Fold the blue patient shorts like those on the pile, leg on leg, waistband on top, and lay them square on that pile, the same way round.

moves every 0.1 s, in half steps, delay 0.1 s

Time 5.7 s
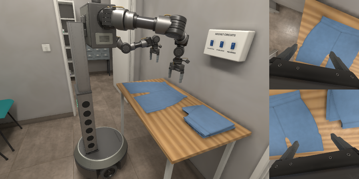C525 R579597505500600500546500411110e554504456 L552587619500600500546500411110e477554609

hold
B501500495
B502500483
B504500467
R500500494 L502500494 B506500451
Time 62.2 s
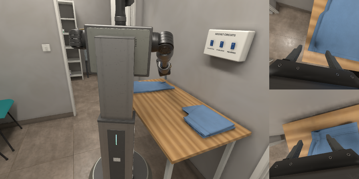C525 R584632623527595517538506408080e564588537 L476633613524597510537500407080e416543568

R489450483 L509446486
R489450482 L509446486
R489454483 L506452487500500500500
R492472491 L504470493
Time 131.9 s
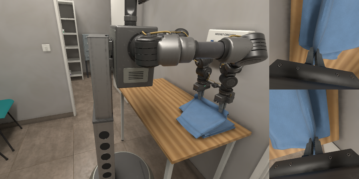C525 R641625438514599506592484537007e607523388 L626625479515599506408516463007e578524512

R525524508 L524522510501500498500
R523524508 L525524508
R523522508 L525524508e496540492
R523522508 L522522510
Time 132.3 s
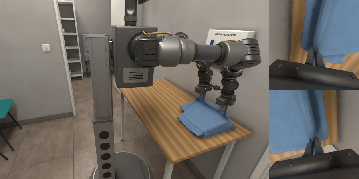C525 R646630440515599506592484537007e607528393 L631630481515599506408516464007e578530510

R520522509501500498500 L520524511501498498500
R517522506 L516522508
R517520506 L515520505
R515520505 L515520505
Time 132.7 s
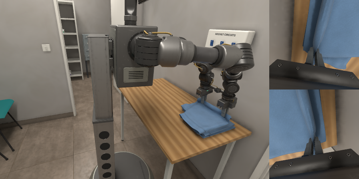C525 R650634441515599506592484537007e606533397 L634635483516599506409517463007e578536507

R513520505 L513518506e496530488
R511516504 L511518506
R509514503 L509514505
R506508502 L506508502
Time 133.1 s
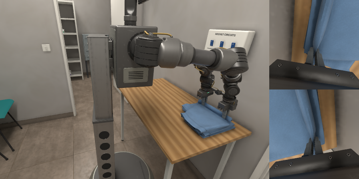C525 R653638442515599506591484537007e605537401 L637639484516599506409517463007e577542503

hold
R500502500501500498500
hold
hold
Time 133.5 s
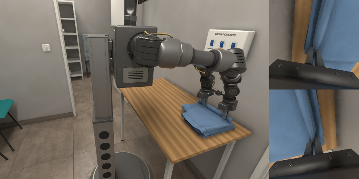C525 R653639443516599506591483537007e605537401 L637639484516599506409517463007e576542503

R506498500 L506498502
R512494502 L509494503
R514494503 L511496504
R514498503 L511498504
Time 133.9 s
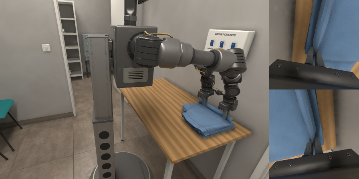C525 R654638443516599507591483537007e605537402 L638638484516599506409517463007e576542502

R512500502 L509500503e496516486
R512500502 L509502503e495516484
R512500502 L509502503e494512481
R512500502 L511500504
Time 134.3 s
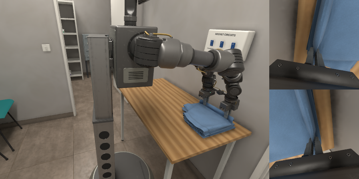C525 R657638444515599507591483537007e604538404 L640638485516599506409517463007e575545498

R508502501
L502500501
hold
hold
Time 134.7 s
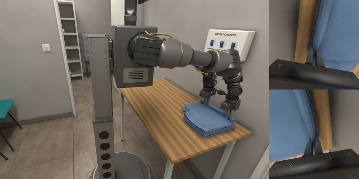C525 R658638444515599507591483537007e604539406 L641638485516599506409517463007e575546496

R503498499501500498506 L502500501500500500507
R503498499501500498520 L502500501500500500520
L502498501
R499498502500500500515 L500496500501500498526
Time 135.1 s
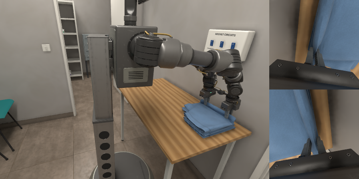C525 R658638444516598507591482537027e604539405 L642638485516599506409517463027e575546496

R499496502 L500496500
R499496502498500499514 L500496500500500500514
R499496502 L500496500
hold
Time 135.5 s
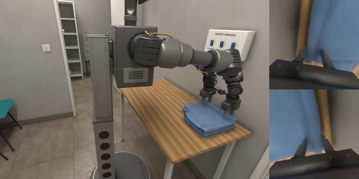C525 R658637444516598506591482537055e604538406 L642637485516598507409518463055e575545496

hold
hold
R498486499503500499500 L498486499501500498503
R494472498503500497508 L494472498502500494509
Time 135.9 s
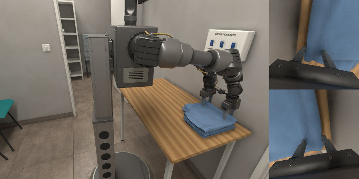C525 R658636444517598507591482537055e604537404 L642636485517598507409518463058e576544498

R489462494502500494500 L488462498502500494500
R482464492502500494518 L477462494501500496511
R467464485 L460462495501500496500
R453466476501500498510 L442466495501500498510
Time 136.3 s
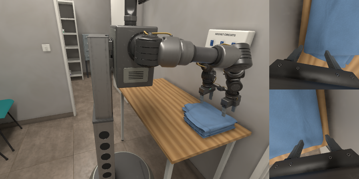C525 R654629442520598508591478536074e607529395 L637628484521598508410522464075e578535511

R443468468 L429468499
R440474467500500500509 L424474499500500500509
R435478461 L420476506499498502500e493474559
R435478456501502503509 L416480511497496503509e494478555
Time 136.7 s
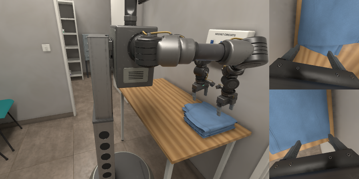C525 R640622433521597508590477536100e607522381 L619621485521597508410523463101e577529524

R432480451501502504500e498492457 L411482518497494503500e489482556
R430482446498502506506e492484438 L406484523498494506506e487478550
R431480447500504506500e489478439 L406480527498492506500e490468547
R428486444500504506500 L406486529498492506500e490466537
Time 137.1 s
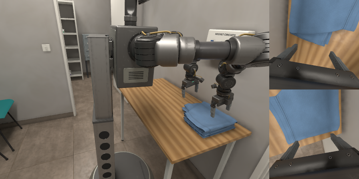C525 R625618422518598508592480534108e606518367 L600618489519598507412520458109e575523536

R430486444498504506500 L407490532497492508500e486468535
R430488444498504506500 L409490532497494508500e486476535
R433492448498504506500 L409494532498494506500
R437486451499504504500 L418488531498494506500
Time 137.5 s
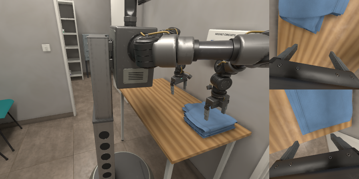C525 R610615410515599506594483531108e602516355 L580615496516599506413517453109e572518544

R438490451498504506500 L419492532498494506500
R442492453 L424492531498494506500e490478524
R445492456498502506500 L430494531498496506500e490470516
R448494459498504506500 L435494529498496506500e490478516
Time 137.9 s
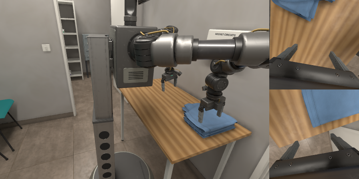C525 R599613402513599505595486530108e599514346 L567613502513599505414514450109e569514549

R455496464 L442498527499496504500
R462494468499502504500 L452496524499496504500
R469498474 L459498520
R477498481 L469498517499498502500
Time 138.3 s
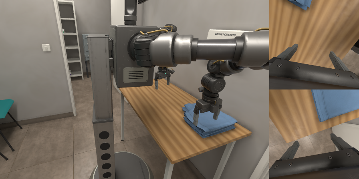C525 R591613394510599504595489528108e596514340 L556613507511599504415511448109e568513553

R487498489499502502500 L484500509499498502500
hold
R500500500
L500500500
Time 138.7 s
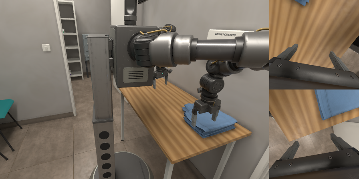C525 R589612393510599504596490527108e595514339 L554613508510599504416510447109e567514554

L500500500
R500500500 L510504501496502499500
L522508503490504499500
L532512505486504497500
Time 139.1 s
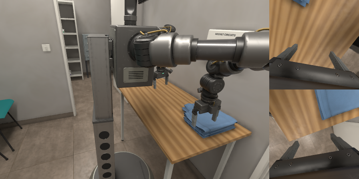C525 R589613393510599504596490527108e595514339 L556613508510599500415509448109e564515559

L540516507482506496500
L545520505479508495500
L550522502477508494500
L555524500477508492500
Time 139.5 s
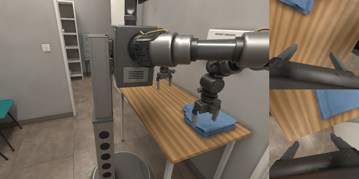C525 R589612393510599504596490527108e595514339 L565618509513598485413504451109e553524575

L558528499475508492500
L561530495474508491500e455544538
L561530494474506491500e466540526
L558532490476506490500
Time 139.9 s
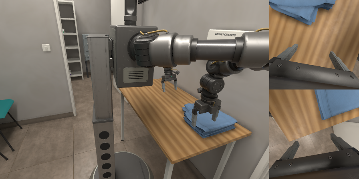C525 R589612393510599504596490527108e595514339 L578624508517593467410501456109e544533583

L557532488476506490500
L555534483476506490500
L553534480478504490500
L548532478480504491500
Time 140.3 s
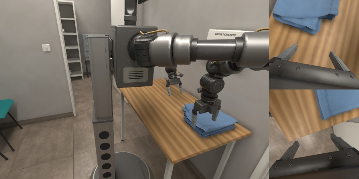C525 R589612393510599504596490527108e595514339 L590631506522585451408500460109e542543583

L544530477482504492500
L538528475484502492500
L532526479487502495500
L525522481489502496500
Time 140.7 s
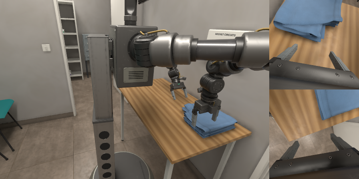C525 R589612393510599504596490527108e595514339 L599638501524577441407500462109e543551579

L520514486493500496500
L511508491495500496500
L503502497498500499500
hold
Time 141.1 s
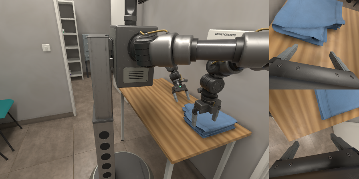C525 R589612393510599504596490527108e595514339 L602640499525574438407500462109e544554577

hold
L499498497492492510497
L499496497485484520500e497504501
L498496495481480525496
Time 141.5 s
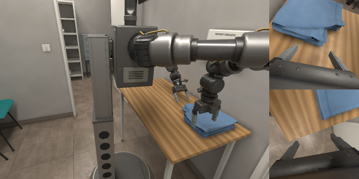C525 R589613393510599504596490527108e595514339 L601639499524573435410491457106e544554577

L498494495479480524492
L498494495480482523500
L498494495480482523496
L499494496481480525500
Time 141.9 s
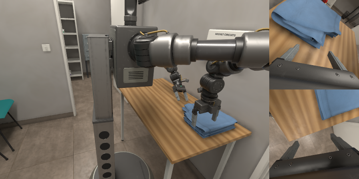C525 R589612393510599504596490527108e595514339 L601638497521565427422466447094e542558578

L499494496481480525497
L499494496480482523500
L499496496480482523496
L499494496481480523500
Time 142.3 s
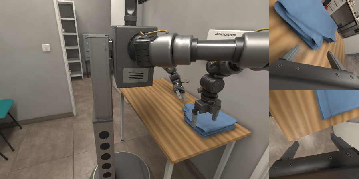C525 R589612393510599504596490527108e595514339 L601637496520558421438445444087e539562578

L499494496481480525496
L499494496481480525500
L499494496480482523496e489514501
L499494496480482523500
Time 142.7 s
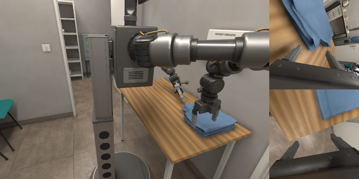C525 R589612393510599504596490527108e595514339 L601636496522551417455430445079e536565578

L499496496481480523496
L501494496481480523500
L501494496480482523497
L501494496479482524500
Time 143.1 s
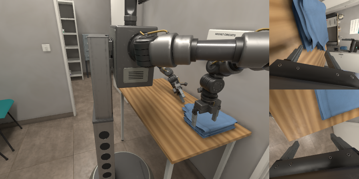C525 R589612393510599504596490527108e595514339 L601635495526543413476416451072e533570578

L501494496481480525496
L501494496481480523500
L499494497480480523496
L501494498480480523500
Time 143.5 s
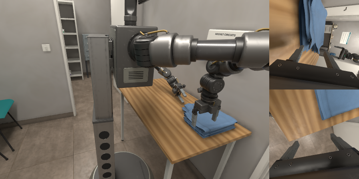C525 R589613393510599504596490527108e595514339 L601633494532535412499407463064e528575578

L503496497482482521500
L506500489485490512500
L507506479490496503496
L508510475494500498500
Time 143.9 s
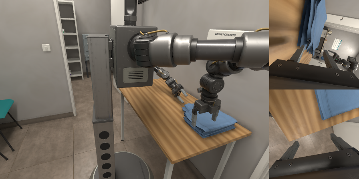C525 R589612393510599504596490527108e595514339 L603634491536528411511404474060e526579576

L508510477494500498500
L505506487
L502502494498500499500
L500500500
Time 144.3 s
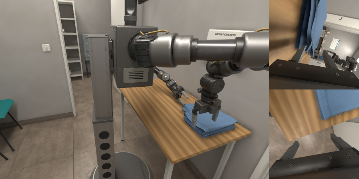C525 R589612393510599504596490527108e595514339 L604635489536526410510403476060e527582573

hold
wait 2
L503502492
L506504483
L508502477
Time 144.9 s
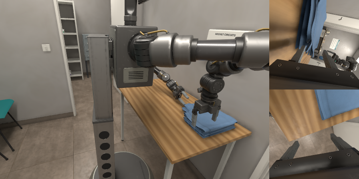C525 R589612393510599504596490527108e595514339 L604635487536526410510403476060e528582572

L507502479
L506498481
L506496483
L505488485
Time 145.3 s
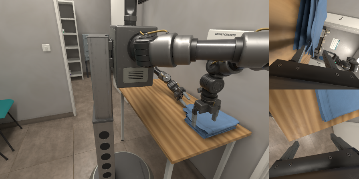C525 R589612393510599504596490527108e595514339 L605635484536526411510404476060e529583570

L506482487e508492501
L505478491e507488504
L503476492e504490506
L503478492
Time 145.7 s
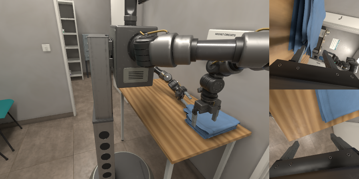C525 R589613393510599504596490527108e595514339 L607631481536526411510403476060e530581570

L504480493
L503488497
hold
hold
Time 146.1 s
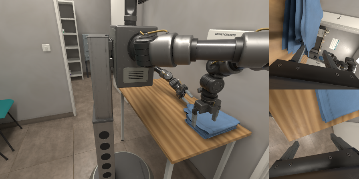C525 R589613393510599504596490527108e595514339 L607628480536526411510403476060e531581571

L497498509
L491498520
L488500530
L488504534
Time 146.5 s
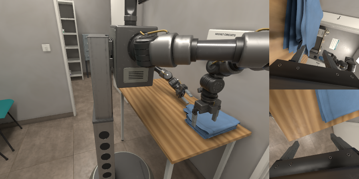C525 R589613393510599504596490527108e595514339 L606628483536526411510403476060e529580573

L489510538
L490512537
L492508523
L497504508
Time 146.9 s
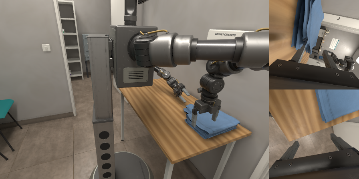C525 R589612393510599504596490527108e595514339 L604630491536526411510403476060e526579576

hold
hold
L505510487504500501500
L508518475508500503500
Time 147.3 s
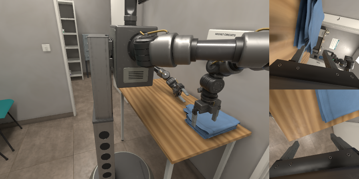C525 R589613393510599504596490527108e595514339 L604630491536526411510404476060e526579575

L508520471509500503500
L507516473508500503500
L508510475508500503500
L508506475506500502500
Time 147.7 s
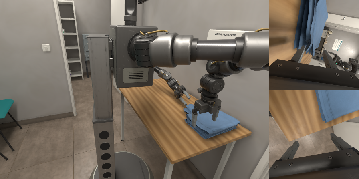C525 R589613393510599504596490527108e595514339 L606634485535532412512405470060e530580571

L508502475e519498488
L509500480
L508496482
L505498485
